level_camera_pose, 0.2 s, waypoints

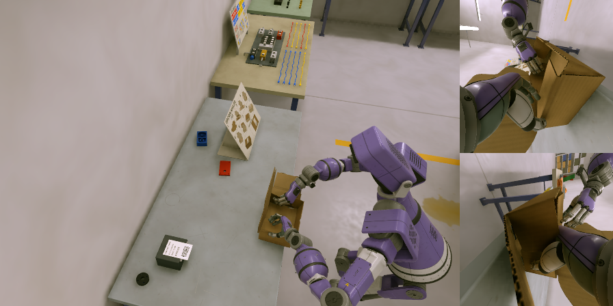R 278 1387 1042, -73 66 19, -24 1 -97, 0, tips 14 39 125, 21 53 126, 3 53 125, -13 52 121. L 224 1328 838, -67 68 29, -31 10 -95, 42, tips 15 -18 124, 23 -74 125, 4 -76 125, -12 -77 121. Base. Camera 2202, 1 71 71, 100 -2 0
R570847511427566519476501403000t500500500i500500500m500500500r500500500 L556832460433568529469510405042t500500500i500500500m500500500r500500500 B500500500

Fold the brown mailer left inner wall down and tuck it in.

R568849511429568519476501403000t502505498i500495498m501500500 L556833460433568529469510405044i499496501
